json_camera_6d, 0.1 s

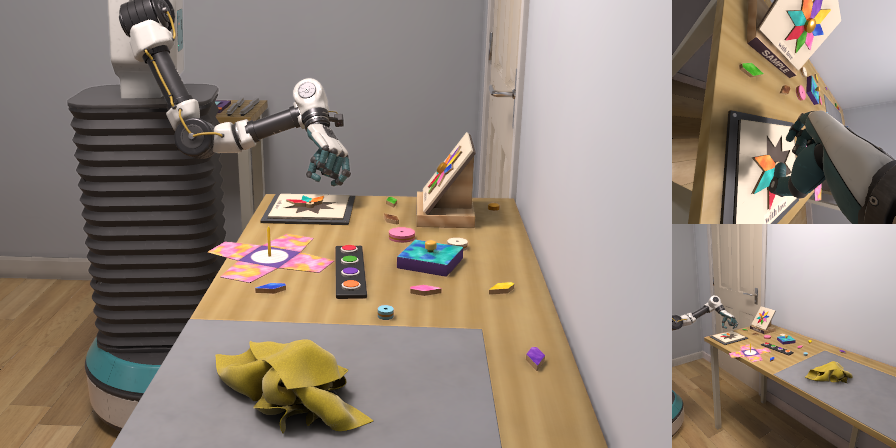R -28 -89 1812, -27 96 1, 74 22 -64, 22, tips 17 21 106, 17 73 108, 7 43 74, -10 41 66, -22 39 59. Base. Camera 568, -1 -94 -33
{"arm": {"position": [-0.028, -0.089, 1.812], "rotation": [0.620, 0.167, 0.767, 0.736, 0.216, -0.642], "gripper": 0.022, "thumb": [0.017, 0.021, 0.106], "index": [0.017, 0.073, 0.108], "middle": [0.007, 0.043, 0.074], "ring": [-0.010, 0.041, 0.066], "little": [-0.022, 0.039, 0.059]}, "base": [0.000, 0.000, 0.000]}

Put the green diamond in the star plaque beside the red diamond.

{"arm": {"position": [-0.004, -0.100, 1.809], "rotation": [0.494, 0.124, 0.860, 0.844, 0.167, -0.509], "gripper": 0.022, "thumb": [0.016, 0.021, 0.106], "index": [0.016, 0.073, 0.107], "middle": [0.007, 0.044, 0.074], "ring": [-0.010, 0.041, 0.066], "little": [-0.021, 0.039, 0.059]}, "base": [0.000, 0.000, 0.000]}
